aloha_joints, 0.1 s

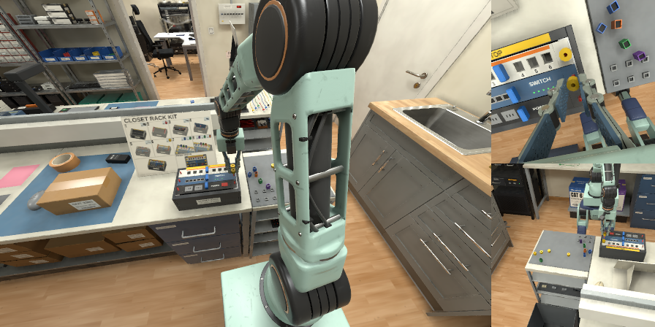R joints -4 21 7 110 -3 49 -162, 469 74 156, 0 0 -100, -9 -100 0, 19. Torso joints 399. Base. Camera -1 118 676, 67 -14 -72, -21 -98 0
[-0.067, 0.360, 0.121, 1.928, -0.060, 0.857, -2.829, 0.14, 0.399, 0.000, 0.000, 0.000]

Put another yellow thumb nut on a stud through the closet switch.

[-0.059, 0.361, 0.125, 1.928, -0.056, 0.855, -2.847, 0.00, 0.399, 0.000, 0.000, 0.000]
